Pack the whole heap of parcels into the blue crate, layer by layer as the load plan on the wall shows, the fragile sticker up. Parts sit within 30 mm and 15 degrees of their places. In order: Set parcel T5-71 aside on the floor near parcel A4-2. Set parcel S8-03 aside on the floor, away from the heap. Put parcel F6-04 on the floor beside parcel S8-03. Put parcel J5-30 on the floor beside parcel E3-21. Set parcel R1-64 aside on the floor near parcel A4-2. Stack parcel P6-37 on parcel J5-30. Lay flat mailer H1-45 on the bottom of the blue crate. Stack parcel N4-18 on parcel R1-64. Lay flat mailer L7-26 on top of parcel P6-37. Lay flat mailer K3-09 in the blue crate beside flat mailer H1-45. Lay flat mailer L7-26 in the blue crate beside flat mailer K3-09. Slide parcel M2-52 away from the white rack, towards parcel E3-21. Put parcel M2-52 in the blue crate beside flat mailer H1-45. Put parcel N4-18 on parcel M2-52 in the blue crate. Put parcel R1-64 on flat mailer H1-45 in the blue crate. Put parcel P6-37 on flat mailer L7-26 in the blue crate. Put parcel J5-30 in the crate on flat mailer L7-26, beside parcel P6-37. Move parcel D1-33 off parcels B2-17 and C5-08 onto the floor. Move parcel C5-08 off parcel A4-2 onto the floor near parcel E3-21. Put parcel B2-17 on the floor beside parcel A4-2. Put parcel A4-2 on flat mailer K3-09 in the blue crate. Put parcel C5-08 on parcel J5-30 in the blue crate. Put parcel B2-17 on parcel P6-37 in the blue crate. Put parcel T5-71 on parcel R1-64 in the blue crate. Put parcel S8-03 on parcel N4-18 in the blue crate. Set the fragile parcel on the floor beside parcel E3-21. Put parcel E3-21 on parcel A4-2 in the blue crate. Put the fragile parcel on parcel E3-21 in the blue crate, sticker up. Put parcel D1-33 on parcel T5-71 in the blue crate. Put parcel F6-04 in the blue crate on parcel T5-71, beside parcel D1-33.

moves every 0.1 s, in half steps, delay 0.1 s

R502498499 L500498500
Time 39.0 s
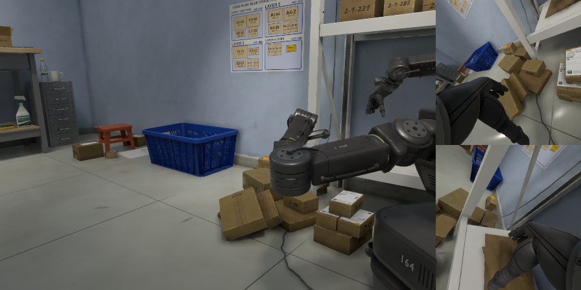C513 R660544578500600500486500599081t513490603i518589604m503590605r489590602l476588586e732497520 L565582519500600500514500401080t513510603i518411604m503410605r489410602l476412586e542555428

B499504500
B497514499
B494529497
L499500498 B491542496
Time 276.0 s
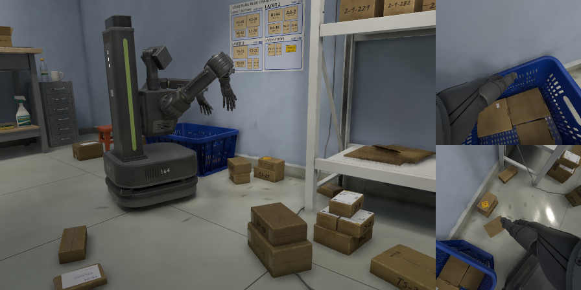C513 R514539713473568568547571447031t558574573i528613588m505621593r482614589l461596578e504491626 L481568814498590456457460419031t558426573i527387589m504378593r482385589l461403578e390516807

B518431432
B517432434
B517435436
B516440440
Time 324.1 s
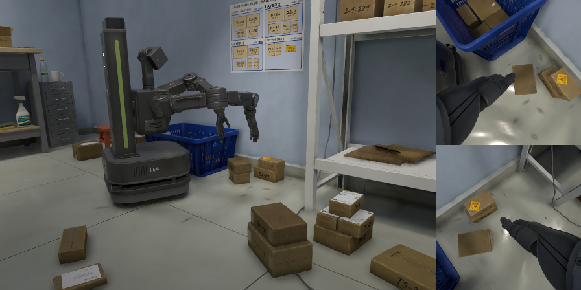C513 R540580687450568554565570472031t558573573i528613589m505621593r482614589l460596577e500528610 L519581703565568466545430445031t558426573i528387588m505378593r482385589l461404578e463513762

B523427437
B523427437
B522428437
B522429438
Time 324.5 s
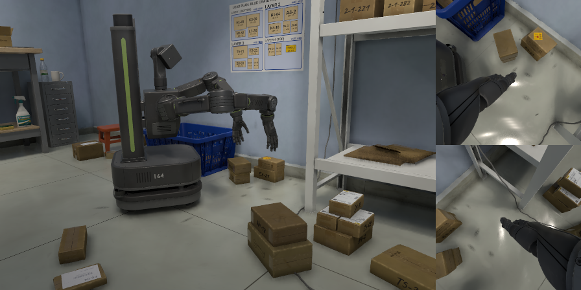C513 R557581636460568562559570461031t558573573i528613589m505621593r482614589l460596577e503528568 L540581655558568455535430438031t558426573i528387588m505378593r482385589l461404578e495513724

B521431440
B521433442
B520436444
B520439447
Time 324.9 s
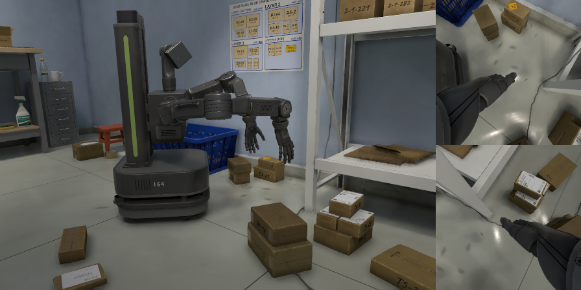C513 R564580585472568568551570451031t558573573i528613589m505621593r482614589l460596577e499528527 L550581607549568446523430433031t558426573i528387588m505378593r482385589l461404578e518513682

B519443450
B517447454
B515452458
B514457463
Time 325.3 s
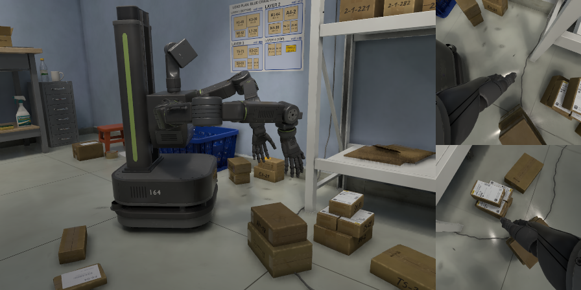C513 R564581542482568571544570444031t558573573i528613589m505621593r482614589l460596577e491528494 L553581565540568439513430430031t558426573i528387588m505378593r482385589l461404578e532513645

B513462467
B512468472
B510474477
B507480482
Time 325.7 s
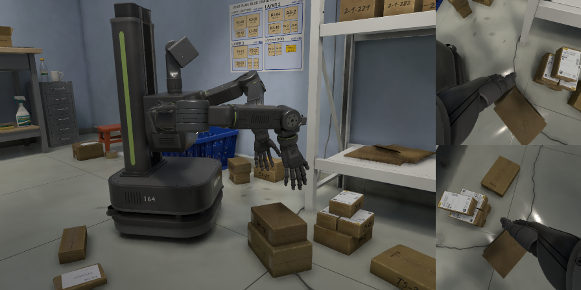C513 R559581513489568573538570440031t558573573i528613589m505621593r482614589l460596577e482528473 L551581538534568435506430429031t558426573i528387588m505378593r482385589l461404578e538513618

B505486487
B503492493
hold
hold
